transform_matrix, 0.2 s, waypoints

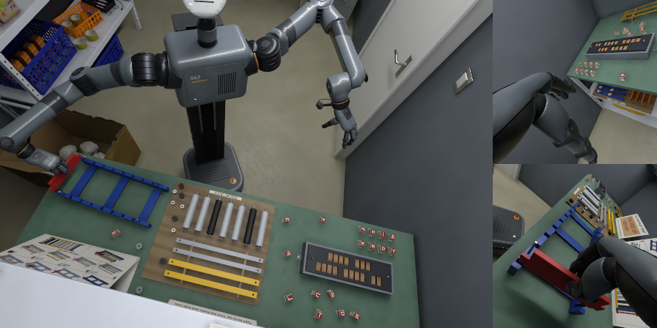R 149 -689 122, 6 -3 -100, 58 81 1, 6, tips 16 35 123, 24 57 125, 6 58 124, -13 42 57. L 400 442 325, 0 0 -100, -90 -43 0, 96, tips 17 13 122, 29 -106 123, 6 -107 125, -18 -107 121. Base. Camera 788 -160 1178, -38 21 -90, 31 95 9
right matrix: -0.809 0.584 0.058 0.149 0.583 0.811 -0.033 -0.689 -0.066 0.007 -0.998 0.122; gripper: 0.006; thumb: 0.016 0.035 0.123; index: 0.024 0.057 0.125; middle: 0.006 0.058 0.124; ring: -0.013 0.042 0.057
left matrix: 0.432 -0.902 0.002 0.400 -0.902 -0.432 -0.001 0.442 0.002 -0.002 -1.000 0.325; gripper: 0.096; thumb: 0.017 0.013 0.122; index: 0.029 -0.106 0.123; middle: 0.006 -0.107 0.125; ring: -0.018 -0.107 0.121
base: 0.000 0.000 0.000

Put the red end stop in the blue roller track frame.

right matrix: -0.809 0.585 0.055 0.148 0.584 0.811 -0.038 -0.688 -0.067 0.002 -0.998 0.120; gripper: 0.000; thumb: 0.018 0.051 0.118; index: 0.023 0.048 0.122; middle: 0.006 0.051 0.122; ring: -0.013 0.041 0.058
left matrix: 0.432 -0.902 0.003 0.399 -0.902 -0.432 -0.001 0.442 0.002 -0.002 -1.000 0.324
